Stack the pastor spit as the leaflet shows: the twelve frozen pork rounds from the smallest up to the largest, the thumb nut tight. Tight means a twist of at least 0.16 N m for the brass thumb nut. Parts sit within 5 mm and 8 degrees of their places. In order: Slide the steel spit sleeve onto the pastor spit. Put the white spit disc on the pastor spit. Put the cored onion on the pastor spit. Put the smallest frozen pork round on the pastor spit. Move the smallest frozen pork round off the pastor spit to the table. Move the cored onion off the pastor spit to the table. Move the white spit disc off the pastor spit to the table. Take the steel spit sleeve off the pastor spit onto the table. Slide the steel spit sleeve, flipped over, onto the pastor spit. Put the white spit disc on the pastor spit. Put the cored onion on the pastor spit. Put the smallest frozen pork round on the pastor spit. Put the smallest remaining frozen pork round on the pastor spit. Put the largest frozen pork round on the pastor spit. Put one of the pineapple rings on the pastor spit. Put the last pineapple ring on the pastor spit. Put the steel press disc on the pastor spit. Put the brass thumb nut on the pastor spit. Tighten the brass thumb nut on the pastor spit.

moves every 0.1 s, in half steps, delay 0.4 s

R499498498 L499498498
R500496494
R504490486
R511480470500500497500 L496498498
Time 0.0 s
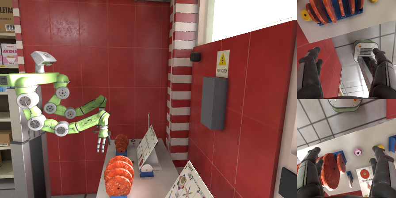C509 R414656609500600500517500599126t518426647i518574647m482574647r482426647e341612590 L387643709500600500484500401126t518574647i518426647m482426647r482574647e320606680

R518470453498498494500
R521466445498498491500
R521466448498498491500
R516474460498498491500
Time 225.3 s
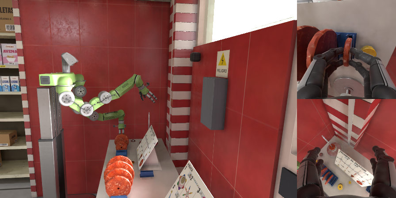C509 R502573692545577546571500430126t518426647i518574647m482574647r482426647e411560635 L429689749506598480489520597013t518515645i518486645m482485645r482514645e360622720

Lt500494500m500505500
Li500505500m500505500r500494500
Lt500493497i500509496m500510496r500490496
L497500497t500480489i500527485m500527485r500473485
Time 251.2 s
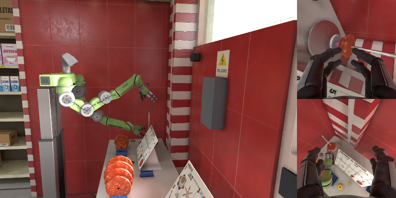C509 R502573692545577546571500430126t518426647i518574647m482574647r482426647e410560635 L486670739554549569527413541024t518520646i518480646m482480646r482519646e378617701

L429486451467482505500m500499500
L429486451466484503500
L429488451466484503500
L429490451467482505500
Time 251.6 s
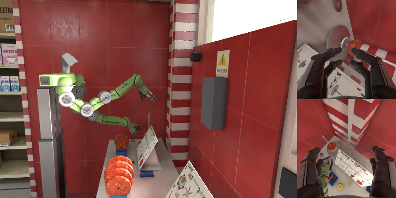C509 R502573692545577546571500430126t518426647i518574647m482574647r482426647e410560635 L473667730546564562523424562022t518519646i518481646m482481647r482518646e367616700

L430492452467482505500e461492504
L430494452467482505500
L431496454467484505500
L433498455469484503500
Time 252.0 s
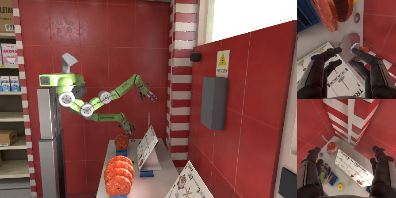C509 R502573692545577546571500430126t518426647i518574647m482574647r482426647e410560635 L458665719539578549515442580024t518520647i518480647m482480647r482519647e357613700

L435500458467482505500
L439502460467482505500
L447506463466484503500
L457510471469486503500
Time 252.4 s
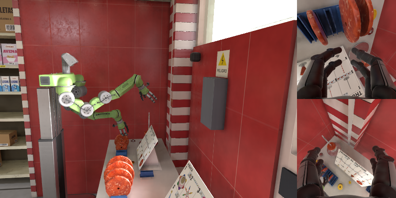C509 R502573692545577546571500430126t518426647i518574647m482574647r482426647e411560635 L445663709533588535507461592024t518520647i518480647m482480647r482519647e347611701

L472512482476488502500
L487512490483490502500
hold
L496502498496498501500
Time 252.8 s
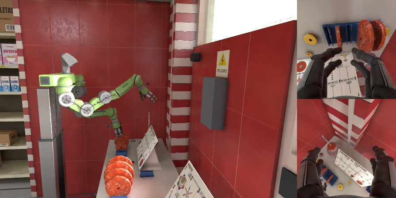C509 R502573692545577546571500430126t518426647i518574647m482574647r482426647e411560635 L431664699528595515495486599024t518520647i518480647m482480647r482519647e337608703

L497500497498500501500
hold
hold
L497498500
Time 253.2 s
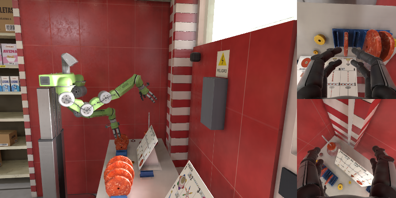C509 R502573692545576546571500430126t518426647i518574647m482574647r482426647e411560635 L427666697526596504488499599024t518520647i518480647m482480647r482519647e334608704

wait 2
L497500500
hold
L499500498
hold
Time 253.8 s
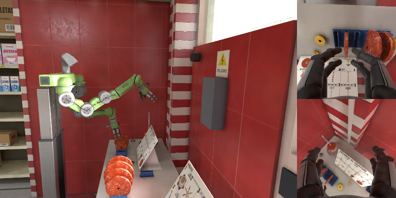C509 R502573692545576546571500430126t518426647i518574647m482574647r482426647e411560635 L427667696526597503488500599024t518520647i518480647m482480647r482519647e334608704

Le504558499
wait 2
L503510500
L506524500
L511540501
L516550500500502500500
L513546500
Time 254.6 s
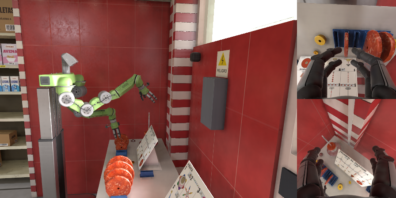C509 R502573692545576546571500430126t518426647i518574647m482574647r482426647e411560635 L427667696526597503488500599024t518520647i518480647m482480647r482519647e334608704

L508536501
L506528500
L504522499t500498500i500502500m500502500r500498500
L502516499t500495498i500506498m500506498r500494498
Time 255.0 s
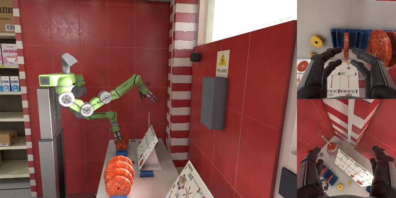C509 R502573692545576546571500430126t518426647i518574647m482574647r482426647e411560635 L430675697525597503488500599024t518520647i518480647m482480647r482519647e337611703

L502510499t500498500i500502500m500502500r500499500
L499506498
Lr500502501
hold
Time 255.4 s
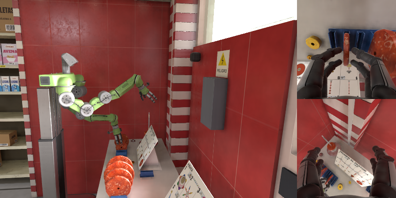C509 R502573692545576546571500430126t518426647i518574647m482574647r482426647e410560635 L432682697525597503489500599023t518519647i518481647m482480647r482519647e339614703

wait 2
L499500498t500497500i500503500m500502500r500497500
L500502500t500495500i500505500m500505500r500495500
Lt500495500i500505500r500495500
Lt500495500i500505500m500505500r500495500
Lt500494498i500509497m500508497r500492497
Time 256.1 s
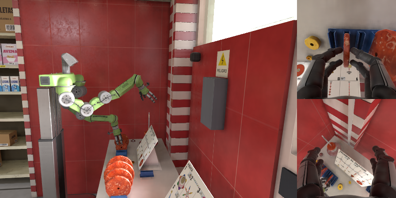C509 R502573692545576546571500430126t518426647i518574647m482574647r482426647e411560635 L432683697526597503489500599019t518518647i518483647m482482646r482518647e339614703

Lt500482490i500527486m500526486r500474486
Lt500471482i500541472m500540473r500460473
L499496498t500468479i500544467m500543468r500457468
L496486498t500469480m500543469r500458469
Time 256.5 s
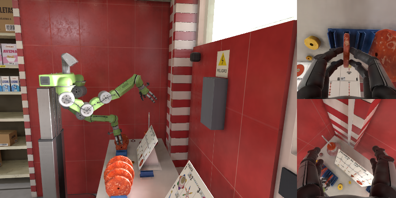C509 R502573692545576546571500430126t518426647i518574647m482574647r482426647e411560635 L432684697526597503489500599012t518514647i518486647m482485647r482514647e340614703

L490472498r500458470e493498501
L485448497502500499500
L485428497506502498500
L494414502516504497500
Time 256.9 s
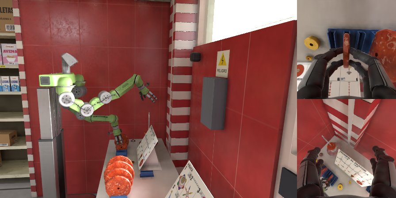C509 R502573692545577546571500430126t518426647i518574647m482574647r482426647e411560635 L432684697525597503489500599008t518511646i518487646m482487646r482511645e340614703

L507410508527506498500
L521410516533508495500
L532412522537508494500
L539416527537508494500
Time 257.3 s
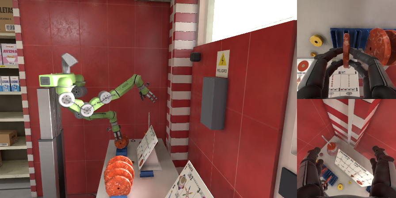C509 R502573692545577546571500430126t518426647i518574647m482574647r482426647e411560635 L430672697527596506490497599008t519511646i518487646m482487646r482511645e336612703

L543418529537508494500
L546422532537510494500
L547426533537510494500
L550432534538508492500
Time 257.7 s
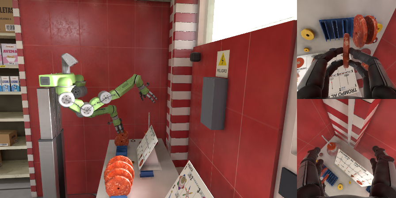C509 R502573692545577546571500430126t518426647i518574647m482574647r482426647e411560635 L435653702531591527495473596008t519511646i518487646m482487646r482511645e340608702

L551434535538508492500
L553438537537510494500
L554442538537510494500
L554446541538510492500
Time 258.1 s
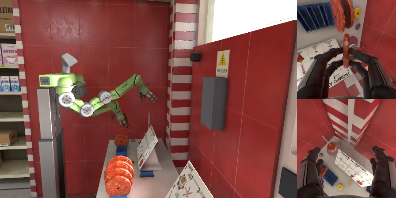C509 R502573692545576546571500430126t518426647i518574647m482574647r482426647e411560635 L446637709537580547500449586008t519511646i518487646m482487646r482511645e349607700

L555448543538510492500
L555452543538510492500
L556456541538510492500
L558462543539510493500
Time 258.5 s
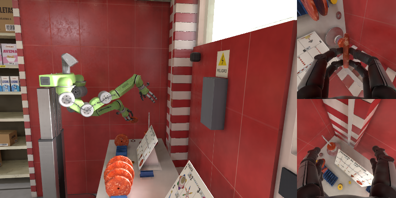C509 R502573692545576546571500430126t518426647i518574647m482574647r482426647e410560635 L458624718543563564503428569008t519511646i518487646m482487646r482511645e358606697

L557468546539510493500
L559474547538510492500
L557482548538512492500
L556492550538512492500
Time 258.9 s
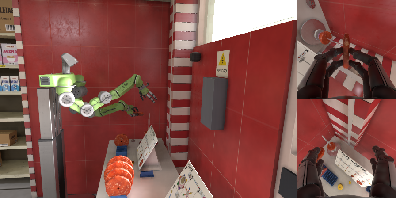C509 R502573692545576546571500430126t518426647i518574647m482574647r482426647e410560635 L471614728550542575503412548008t519511646i518487646m482487646r482511645e365607697

L556504550538512492500
L549518545534510494500
L539530540529508497500
L525528529519506497500
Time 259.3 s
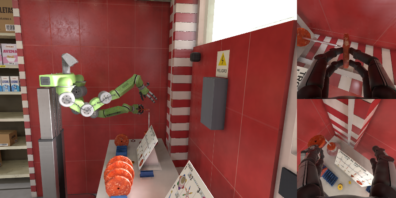C509 R502573692545576546571500430126t518426647i518574647m482574647r482426647e410560635 L482609737556522580502403525008t519511646i518487646m482487646r482511645e372608698

L510522515510506497500
L501510504
hold
hold
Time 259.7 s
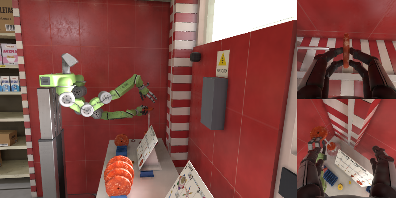C509 R502573692545576546571500430126t518426647i518574647m482574647r482426647e410560635 L494612748561499579499400500008t519511646i518487646m482487646r482511645e378612701

hold
L497506500
L496512501501500502500
L494514500
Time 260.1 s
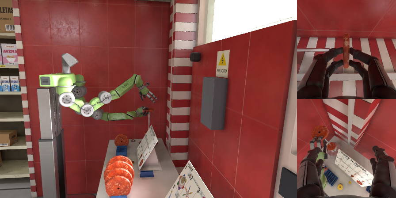C509 R502573692545576546571500430126t518426647i518574647m482574647r482426647e410560635 L495614749563496578498400497008t519511646i518487646m482487646r482511645e378613702

L494512500
L496514498500500500500
L496516498
L497516497
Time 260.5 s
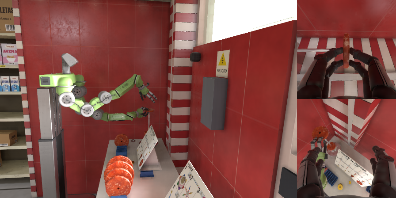C509 R502573692545577546571500430126t518426647i518574647m482574647r482426647e410560635 L495616750563497578499400497008t519511646i518487646m482487646r482511645e378614703

L497514497
L499510498
L497508500
hold
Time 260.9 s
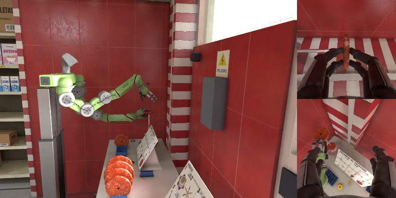C509 R502573692545576546571500430126t518426647i518574647m482574647r482426647e410560635 L495620750563497578499400497008t519511646i518487646m482487646r482511645e378615703

L496498498
hold
hold
hold
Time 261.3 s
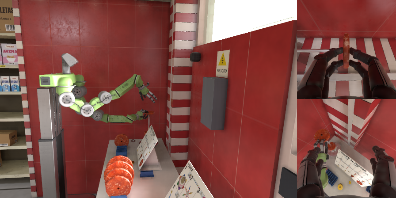C509 R502573692545577546571500430126t518426647i518574647m482574647r482426647e410560635 L495622750563497578499400497008t519511646i518487646m482487646r482511645e378616703

hold
L497496497
L497494497t500470481i500544467r500459471
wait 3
L497502497
L497508497
